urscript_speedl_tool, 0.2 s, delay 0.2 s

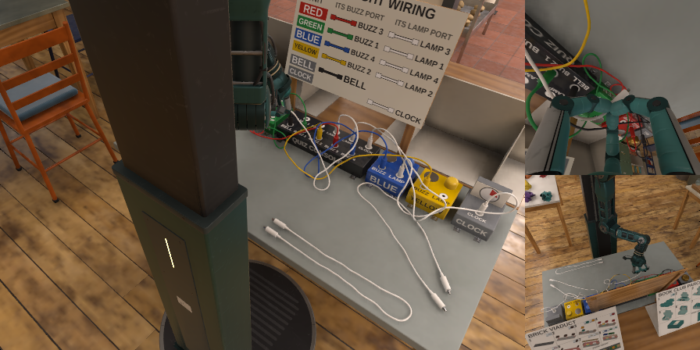R 19 671 934, -11 97 23, -95 -17 28, 1, tips 0 -10 138, 4 3 135, -9 5 137. Base. Camera 781, 0 70 71, 100 -1 0

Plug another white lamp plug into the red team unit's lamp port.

speedl(in_tool([-0.118, 0.103, -0.008, 0.19, -0.36, -0.54]), a=5)
rq_move(253)
set_thumb([0.000, 0.000, 0.000])
set_index([0.000, 0.000, 0.000])
set_middle([0.000, 0.000, 0.000])
set_base([0.000, 0.000, 0.00])
